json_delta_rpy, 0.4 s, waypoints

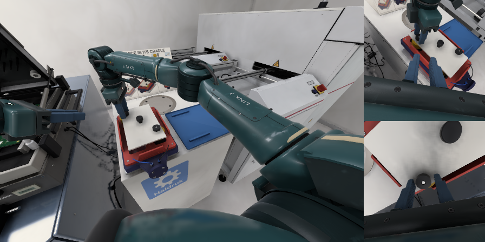R 584 -7 125, 0 -1 -100, -94 34 0, 38. L 468 102 227, 53 -65 -55, -77 -64 1, 20. Base. Head -27 40. Camera 105 -38 428, 68 -34 -65, -45 -89 0

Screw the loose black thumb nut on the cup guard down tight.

{"right": {"position": {"x": 0.6, "y": 0.3, "z": 0.4}, "rotation": {"roll": 0.5, "pitch": 0.3, "yaw": 43.7}, "grip": 0.33}, "left": {"position": {"x": -0.1, "y": -0.1, "z": 0.1}, "grip": 0.19}, "base": {"forward": -0.2, "left": -0.3, "turn_left": 0.0}}
